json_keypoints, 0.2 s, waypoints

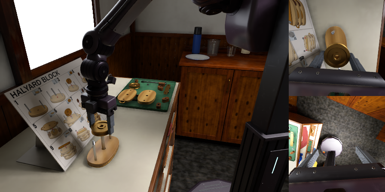R 457 -165 1242, 0 0 -100, 0 -100 0, 110. L -69 651 970, 0 0 -100, -63 -78 0, 70. Base. Camera -689 613 1371, 89 -16 -42, -18 -98 0
{"right": {"points": [456.8, -164.7, 1362.4, 456.6, -99.9, 1242.3, 456.5, -229.9, 1242.5]}, "left": {"points": [-69.7, 651.2, 1090.0, -97.7, 615.7, 970.1, -40.8, 685.6, 970.0]}, "base": [0.0, 0.0, 0.000]}

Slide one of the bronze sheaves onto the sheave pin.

{"right": {"points": [457.2, -164.8, 1362.2, 457.1, -99.8, 1242.2, 457.0, -229.8, 1242.2]}, "left": {"points": [-68.9, 651.9, 1080.2, -93.6, 620.6, 960.1, -42.9, 682.8, 960.3]}, "base": [0.1, 0.0, 0.000]}
